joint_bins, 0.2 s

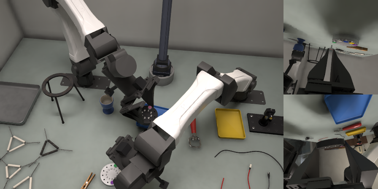R joints 45 -17 133 18 71 -18, 264 -33 108, 25 71 -66, -95 32 -1, 69. L joints 36 57 43 71 38 -76, 410 -90 47, -40 -68 -62, 88 -47 -5, 11. Camera 734 20 769, -63 -9 -77, -13 99 -1

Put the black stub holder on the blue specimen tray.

128 128 128 128 128 128 201 126 115 149 121 128 128 27
